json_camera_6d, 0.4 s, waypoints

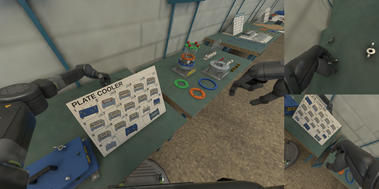R 316 7 295, 0 67 75, -75 -50 44, 25, tips 15 19 124, 15 74 125, 6 43 74, -10 40 66, -22 39 60. L -286 -81 770, 0 67 75, -45 66 -60, 22, tips 15 -21 124, 15 -72 125, 6 -44 74, -10 -41 66, -21 -39 60. Base. Head -3 46. Camera 537, 0 -67 -75
{"right": {"position": [0.316, 0.007, 0.295], "rotation": [-0.665, 0.556, -0.499, -0.747, -0.497, 0.442], "gripper": 0.025, "thumb": [0.015, 0.019, 0.124], "index": [0.015, 0.074, 0.125], "middle": [0.006, 0.043, 0.074], "ring": [-0.010, 0.040, 0.066], "little": [-0.022, 0.039, 0.060]}, "left": {"position": [-0.286, -0.081, 0.770], "rotation": [0.892, 0.338, -0.298, -0.451, 0.665, -0.596], "gripper": 0.022, "thumb": [0.015, -0.021, 0.124], "index": [0.015, -0.072, 0.125], "middle": [0.006, -0.044, 0.074], "ring": [-0.010, -0.041, 0.066], "little": [-0.021, -0.039, 0.060]}, "base": [0.000, 0.000, 0.000], "head": [-0.047, 0.804]}

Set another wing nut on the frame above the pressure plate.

{"right": {"position": [0.317, 0.007, 0.295], "rotation": [-0.665, 0.555, -0.499, -0.747, -0.497, 0.442], "gripper": 0.024, "thumb": [0.015, 0.019, 0.124], "index": [0.015, 0.074, 0.125], "middle": [0.006, 0.043, 0.074], "ring": [-0.010, 0.040, 0.066], "little": [-0.021, 0.039, 0.060]}, "left": {"position": [-0.285, -0.079, 0.772], "rotation": [0.893, 0.338, -0.296, -0.449, 0.665, -0.596], "gripper": 0.013, "thumb": [0.015, -0.027, 0.124], "index": [0.015, -0.066, 0.125], "middle": [0.006, -0.044, 0.074], "ring": [-0.010, -0.041, 0.065], "little": [-0.021, -0.039, 0.059]}, "base": [0.000, 0.000, 0.000], "head": [-0.048, 0.803]}
